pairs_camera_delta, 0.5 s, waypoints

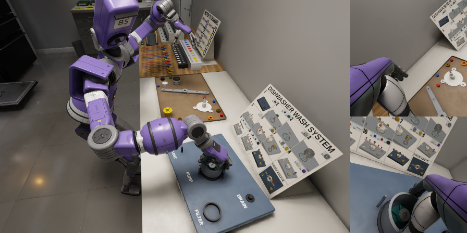R 155 190 742, -7 73 68, 97 20 -11, 84, tips 14 -4 125, 23 96 127, 6 94 126, -10 43 55. L 51 -412 1060, 1 75 66, -100 -6 7, 96, tips 15 12 123, 21 -106 124, 4 -106 125, -13 -107 122. Base. Camera 730, -1 -75 -66

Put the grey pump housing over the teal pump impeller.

R: position x=+4 y=+8 z=+6 rotation rx=+0.1 ry=-0.1 rz=+0.2 grip=-15 thumb thumb_x=-1 thumb_y=+11 thumb_z=+2 index index_x=+0 index_y=-3 index_z=+0 middle middle_x=+0 middle_y=-9 middle_z=-1 ring ring_x=+0 ring_y=+0 ring_z=+0 | L: position x=+0 y=+0 z=+0 | base forward=+0 left=+0 turn_left=+0.0
